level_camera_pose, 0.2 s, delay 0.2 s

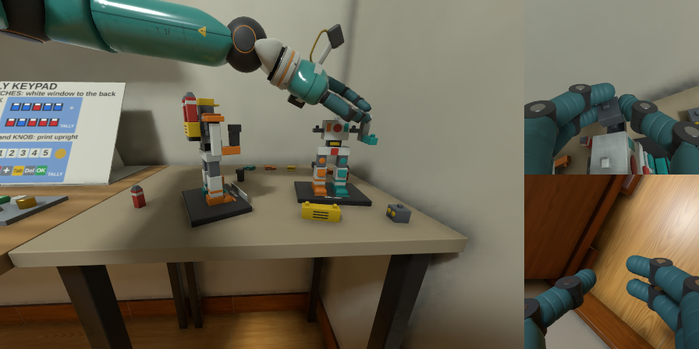R 171 663 -373, -17 78 -60, -57 42 71, 25, tips 0 -22 145, 12 21 147, -12 21 147. L 184 -14 348, 90 43 9, -12 44 -89, 8, tips 0 14 146, 12 -5 144, -12 -16 147. Base. Head 16 17. Camera 938, 0 29 96, 100 0 0
R543666157483578440443542571025t500500500i500500500m500500500 L546497337590543509488544411008t500500500i500500500m500500500 B500500500 E500500

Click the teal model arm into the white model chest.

R543666157483578440443542571026t500501500 L545498338590544498480538410000t500493497i500499500m500514495
